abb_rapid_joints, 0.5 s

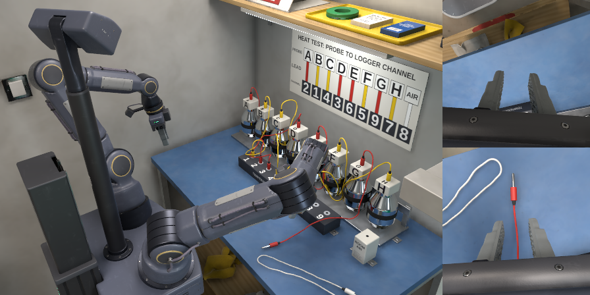R joints 24 56 48 78 -47 90 45, 491 -185 132, -33 7 -94, 19 98 0, 31. L joints 13 -18 7 127 -14 60 -28, 287 271 262, 16 -8 -98, 44 90 0, 32. Torso joints 512. Base. Camera -215 -931 1030, 44 72 -54, 83 -55 -5
T_ROB_R: MoveAbsJ [24.3,56.5,48.3,77.5,-47.2,89.7,44.7], vmax, fine, tool0;
T_ROB_R: g_MoveTo 31.3;
T_ROB_L: MoveAbsJ [13.4,-17.9,7.3,127.4,-14.0,60.0,-27.9], vmax, fine, tool0;
T_ROB_L: g_MoveTo 31.5;
Set_torso [512.4];
Set_base [0.0,0.0,0.0];

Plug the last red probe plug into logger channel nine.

T_ROB_R: MoveAbsJ [27.0,69.0,44.6,72.6,-40.9,96.8,44.0], vmax, fine, tool0;
T_ROB_R: g_MoveTo 31.5;
